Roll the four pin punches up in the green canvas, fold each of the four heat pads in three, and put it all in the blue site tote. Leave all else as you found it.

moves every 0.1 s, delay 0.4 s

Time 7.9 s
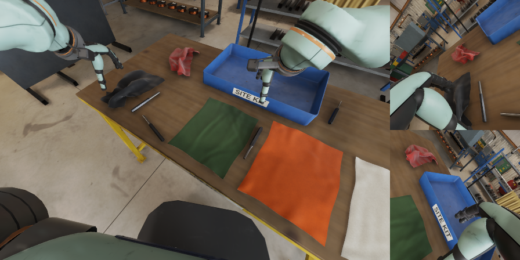C557 R544570331500600500518500598081t513490603i518589604m503590605e607519274 L437567344500600500482500402080t513510603i518411604m503410605e377516271 E510550

hold
hold
hold
R500500499499500501500
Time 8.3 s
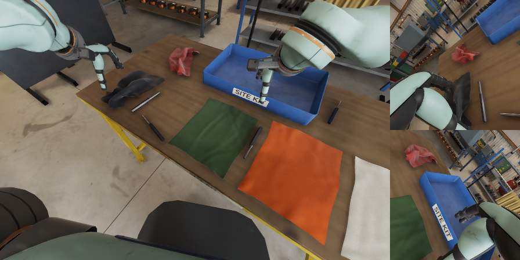C557 R544570332500600500518500598081t513490603i518589604m503590605e607519274 L437567344500600500482500402080t513510603i518411604m503410605e377516271 E510550

R497503498497500504500
R494505498496501507500e500505502
R491507497494502511500e500506502
R488508496491503515500e502510502
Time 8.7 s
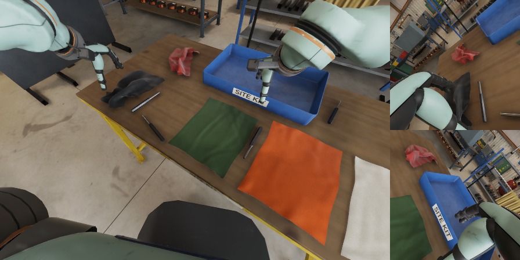C556 R544570332500600500518500598081t513490603i518589604m503590605e607519275 L437567344500600500482500402080t513510603i518411604m503410605e377516271 E510550

R485508496489504519500e504513502
R481508496487505523500e504516502
R478506497486507527500e504518502
R476501500485510531500e505520501
